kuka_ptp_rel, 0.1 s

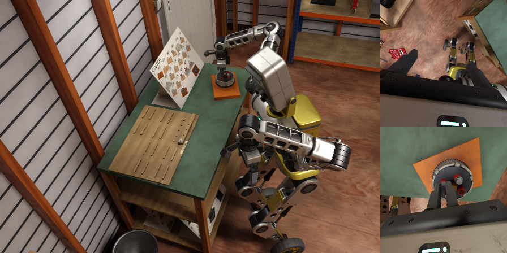R joints 55 136 -81 110 109 -68 -11, 118 -584 129, 0 0 -100, -29 -96 0, 12. L joints 7 142 28 95 -31 109 -153, 283 287 466, 0 0 -100, 0 -100 0, 110. Torso joints 371. Base. Camera 550 980 1527, -9 -66 -75, -97 24 -10

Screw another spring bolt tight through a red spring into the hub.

R: PTP_REL {A1 -0.03, A2 -0.01, A3 0.06, A4 0.15, A5 -0.03, A6 0.06, A7 0.33}
R: GRIP(21.8)
